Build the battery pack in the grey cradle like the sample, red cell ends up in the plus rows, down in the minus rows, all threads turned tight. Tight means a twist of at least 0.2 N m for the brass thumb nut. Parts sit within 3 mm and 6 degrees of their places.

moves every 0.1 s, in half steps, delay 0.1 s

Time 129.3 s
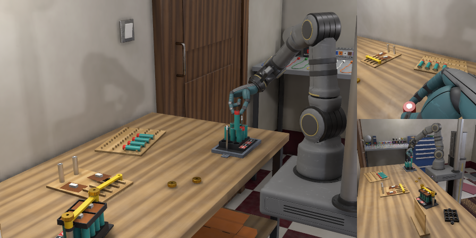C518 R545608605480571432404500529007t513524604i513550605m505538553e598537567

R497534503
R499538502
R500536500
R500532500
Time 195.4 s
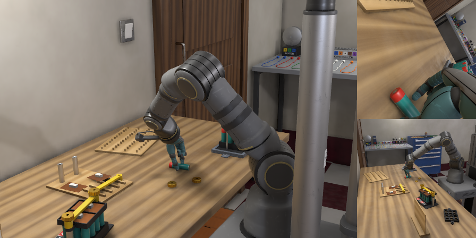C518 R497639571519598493537500593020t513516605i513561605m505537558e510552488

R492498506486500464500m500500503
R485500508486498464500m500500502
R482504508486498464500
R478506510486498464500
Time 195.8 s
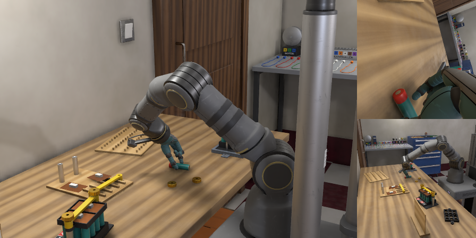C518 R496639572537592486537500593021t513516605i513562605m505537562e504558491

R475508510485500466500
R475508510486500467500
R476508509488500468500
R481506507491498474500
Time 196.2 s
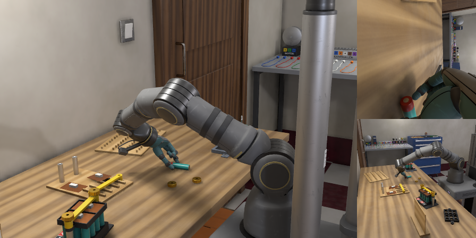C518 R492640573557579478536500593020t513516605i513562605m505537562e497568497

R486504507493498481500
hold
R499500502497500495500
R500500500
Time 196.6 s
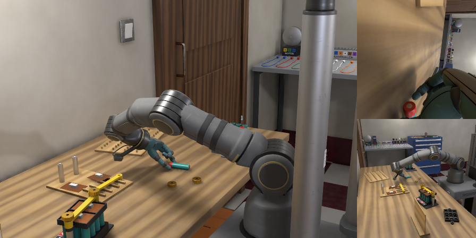C518 R490640574566571475536500593020t513516605i513562605m505537562e494576501

hold
hold
Rt500503500i500499500
Rt500506500i500496500
hold
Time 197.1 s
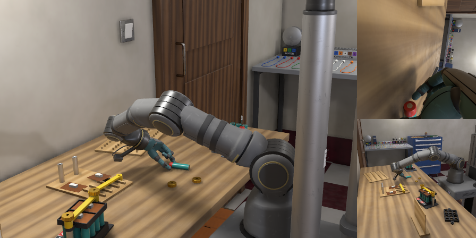C518 R490640574567570475536500593020t513517605i513562605m505537562e494576501

Rt500505500
Rt500505500i500496500
Rt500504500
Rt500504500i500497500
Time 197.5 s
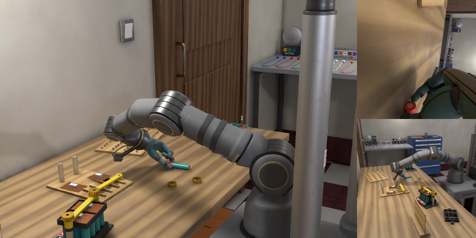C518 R490640574566570475536500593011t513524605i513557605m505537562e494576501

Rt500505500i500496500
Rt500505500
Rt500501500i499500500
Rt500504498i500496499
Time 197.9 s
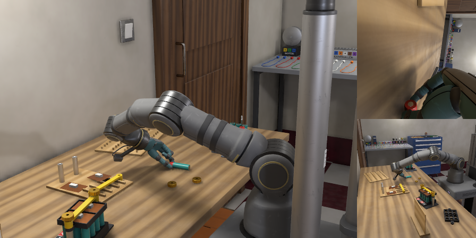C518 R490640574566570475536500593006t513527605i513555605m505537562e494576501

Rt501508497i501492498m500500497
R500498500502500501500t501511496i502489497
R503492500504500511500
R503484500509500524500m500500497
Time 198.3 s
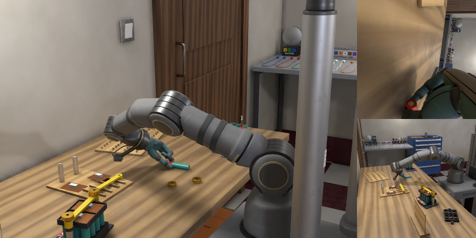C518 R490640574566571475536500593005t513528604i513554605m505537560e494576501

R506472500514500539500
R507466498520500550500m500500497
R510462498524500558500
R511464496525500562500i501489497m500500498
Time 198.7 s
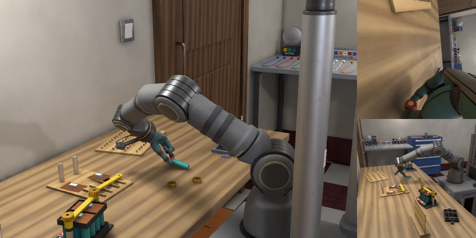C518 R490637574551584481536500593005t513528604i514554605m505537557e499566496

R511466496524500564500
R511470496524500564500m500500498
R510474498523500562500
R510478498523500562500
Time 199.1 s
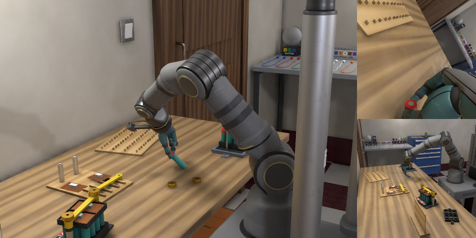C518 R491631574511599496536499593005t513528604i513554605m505537555e511551489

R510474498523500562500m500501498e574456467
R511468496524500561500e572462467
R516448503520500553500e579466474
R525428514515498540500e590468486
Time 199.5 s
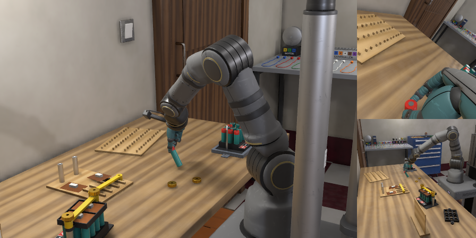C518 R492627574478597509536500593005t513528604i513554605m505538553e524543483

R542404531507498519500
R558390549500498497500
R575390563493498481500
R587402574491498476500
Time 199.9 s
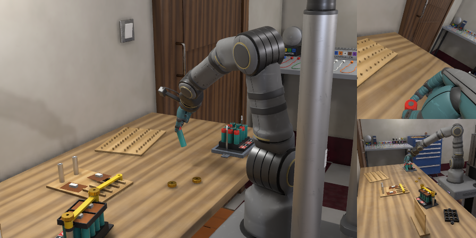C518 R499609579464592514535499594005t513528604i513554605m505538552e540538482

R602430584492496479500
R614460592495496488500
R623486597500496500500
R625502597507496517500e578518563
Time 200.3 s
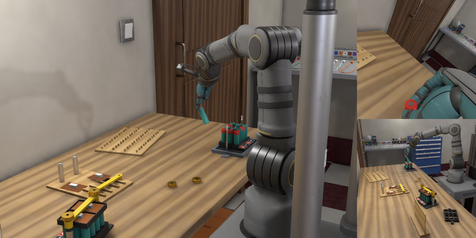C518 R517598594474596508532500595005t513528604i513554605m505538552e550538491

R621518593512496537500e594526556
R616528586516496551500
R604532575520496560500
R591532563519498557500
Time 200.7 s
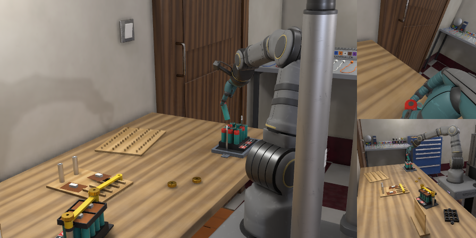C518 R535600608457590512530501596005t513528604i513554605m505538552e566542502

R564536545517500544500
R537538527510500528500
R514530512
R502516504502500504500
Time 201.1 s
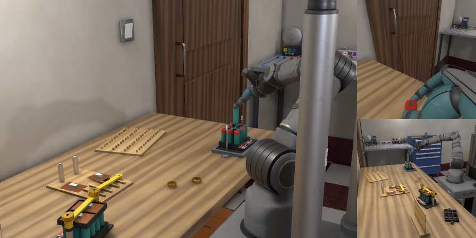C518 R547606617434572519528500596005t513528604i513554605m505538552e588555508

hold
hold
hold
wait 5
R497502497507500498500
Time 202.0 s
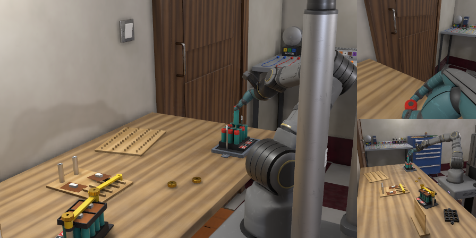C518 R547608618433571520528500596005t513528604i513554605m505538552e589557508

R494506495511500496500
R494520495
R497534497505500497500
R498540499
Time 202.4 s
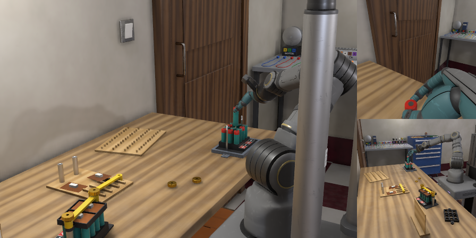C518 R547610617434571524528495596005t513528604i513554605m505538552e590556508

R499538502
R497534500
R497532500
R500528500
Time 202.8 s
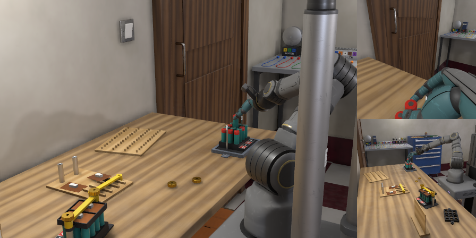C518 R547616617434571524528494596005t513528604i513554605m505538552e591559509

R500522500
R499520502
R497518500t500509498i501489496
R499512502
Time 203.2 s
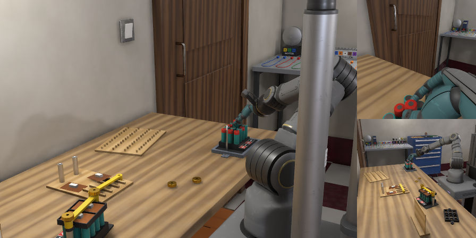C518 R547621617434571524528494596005t513528604i513554605m505538552e592560511

hold
hold
Rt501511496i502491497
R497500500
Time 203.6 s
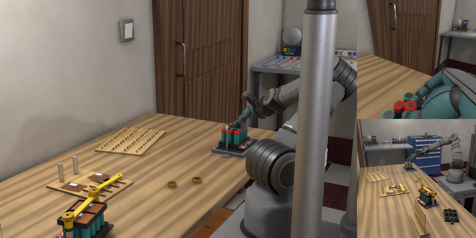C518 R547622617434571524528494596006t513527605i513553605m505538552e592561511

Rt501508498i501493498
Rt500502500i500497500
Rt500499501i499500500
Rt500498500i500501500
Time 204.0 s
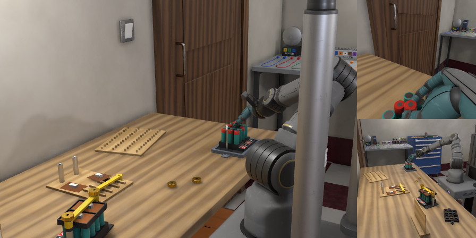C518 R547622617434571524528494596007t513527605i513554605m505538552e592561511

R498496499t500498500i500501500
R494482492t500497500i500502500
R485460481498498499500
R465434464498496499500t500496500i500500499m500499502
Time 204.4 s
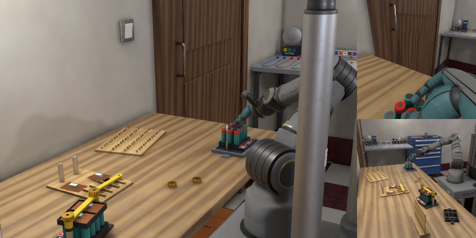C518 R547621617434571524528494596009t513525605i513555605m505538552e592560511

R446416450498496496500t500498500i500499500m500499506
R423412433497494495500i500500501m500498506
R408420422497494495500i500501501m500500503
R395442413495492493500m500499503
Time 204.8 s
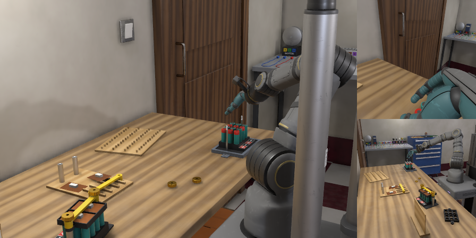C518 R537606607435573521526495596012t512522605i513556606m505536558e585551502

R386462411495492493500m500499503
R378482412495490493500
R374492416495492493500m500500502
R370498421495490493500
